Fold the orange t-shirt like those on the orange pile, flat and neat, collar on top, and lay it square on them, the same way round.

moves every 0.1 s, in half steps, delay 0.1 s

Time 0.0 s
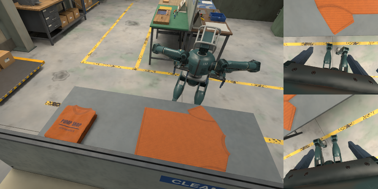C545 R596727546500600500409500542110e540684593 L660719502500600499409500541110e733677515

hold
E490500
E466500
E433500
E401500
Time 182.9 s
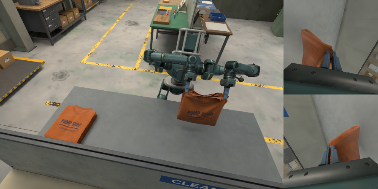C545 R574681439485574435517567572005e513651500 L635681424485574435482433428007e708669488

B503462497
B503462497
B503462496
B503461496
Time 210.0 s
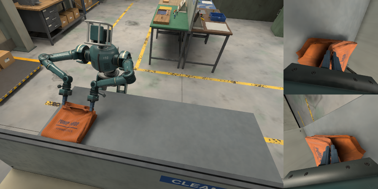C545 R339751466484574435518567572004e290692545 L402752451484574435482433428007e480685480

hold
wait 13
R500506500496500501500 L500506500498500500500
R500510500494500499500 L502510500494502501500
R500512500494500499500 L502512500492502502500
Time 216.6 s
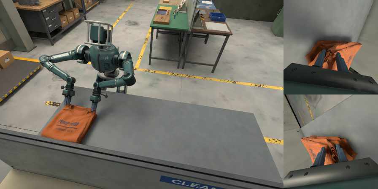C545 R341759473484574435518567572034e289696546 L404759458484574435482433428034e480689480

R502498518510500498500 L504500518508500498500
R504498518508500498500 L505500519510500498500
R507500519508500498500 L505500519510500498500
R505500519510500498500 L504500518510500498500
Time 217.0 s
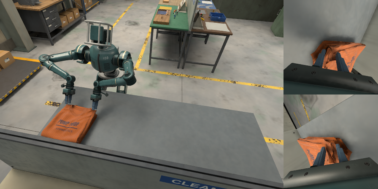C545 R342759478485578440519562576034e289695547 L405759462485578440481438424034e481689480

R502500518510500498500 L504500518507500496500
R503500520508500498500 L507500519507500496500
R503498522510500498500e502488501 L507498521510500498500
R504494524510500500500 L509494522510500498500
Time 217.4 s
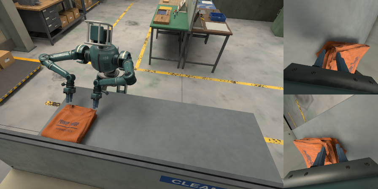C545 R343759482486583446520556580034e288693548 L406759466487583445479444420034e482688480

R504492526512500497500 L512492524512500497500e509484504
R503488528512500497500 L514488525512500497500
R499484529512500497500 L514482525512500497500
R496480528512500497500 L513480521512500497500
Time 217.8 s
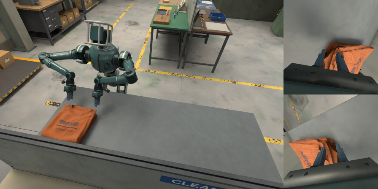C545 R344756488488587453521549585034e287691551 L409756472488587453478451416034e485684481

R495478522512500497500 L513478520512500497500
R492476516510500498500 L514476515510500498500
R487474513508500498500 L517474510508500498500
R486470511506500499500 L518470506506500499500
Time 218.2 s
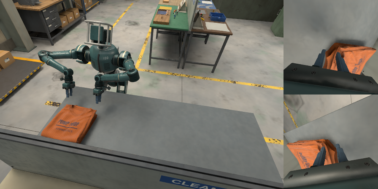C545 R342751493490591460522542588034e286689555 L413751475490591459478458412034e489681483

R484466510506500499500 L519466504506500499500
R482464510506500499500 L522464499506498499500
R482464510 L522464497506500499500
R489478507502500500500 L514478497
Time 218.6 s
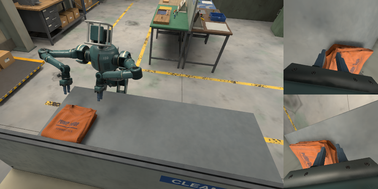C545 R338743495491592463522538590034e284687561 L417743476490593463477462410034e495678486

hold
R500500498
hold
hold
